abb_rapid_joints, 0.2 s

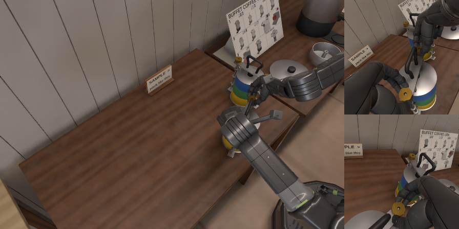R joints 104 -12 -97 56 61 -93 127, 612 97 189, 27 19 -94, 58 -81 0, 21, tips 14 27 124, 24 64 125, 6 63 126, -10 43 56, -22 42 51. L joints 91 45 -74 65 113 -73 -19, 593 240 190, -22 -26 -94, -74 67 -1, 21, tips 16 -27 124, 24 -63 126, 6 -62 125, -10 -42 57, -22 -42 51. Torso joints 247. Base. Camera 507 729 883, 35 -47 -81, -81 -58 -1
T_ROB_R: MoveAbsJ [104.1,-11.7,-96.5,55.8,61.3,-93.3,127.2], vmax, fine, tool0;
T_ROB_R: g_MoveTo 21.3;
T_ROB_R: Set_thumb [14.4,27.4,124.3];
T_ROB_R: Set_index [24.1,64.0,125.4];
T_ROB_R: Set_middle [6.1,63.3,125.7];
T_ROB_R: Set_ring [-9.7,43.2,55.8];
T_ROB_R: Set_little [-22.1,42.2,50.8];
T_ROB_L: MoveAbsJ [90.7,45.4,-73.6,64.6,113.1,-72.8,-19.1], vmax, fine, tool0;
T_ROB_L: g_MoveTo 20.8;
T_ROB_L: Set_thumb [15.8,-26.9,124.1];
T_ROB_L: Set_index [24.5,-63.5,126.2];
T_ROB_L: Set_middle [5.9,-61.8,124.9];
T_ROB_L: Set_ring [-10.1,-41.8,56.7];
T_ROB_L: Set_little [-21.7,-41.8,51.3];
Set_torso [247.4];
Set_base [0.0,0.0,0.0];

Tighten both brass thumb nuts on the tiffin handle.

T_ROB_R: MoveAbsJ [103.6,-15.0,-96.4,50.4,61.4,-96.1,129.4], vmax, fine, tool0;
T_ROB_R: g_MoveTo 6.1;
T_ROB_R: Set_thumb [18.4,43.1,120.4];
T_ROB_R: Set_index [22.2,56.0,123.5];
T_ROB_R: Set_middle [6.1,57.2,123.6];
T_ROB_R: Set_ring [-9.8,43.4,55.6];
T_ROB_R: Set_little [-21.8,42.3,50.9];
T_ROB_L: MoveAbsJ [90.9,42.6,-72.5,59.4,115.0,-77.9,-26.3], vmax, fine, tool0;
T_ROB_L: g_MoveTo 6.2;
T_ROB_L: Set_thumb [15.7,-40.7,120.3];
T_ROB_L: Set_index [22.6,-52.3,122.9];
T_ROB_L: Set_middle [5.8,-57.1,123.1];
T_ROB_L: Set_ring [-10.4,-41.8,56.8];
T_ROB_L: Set_little [-21.0,-41.1,51.9];
Set_base [-0.1,0.0,0.0];
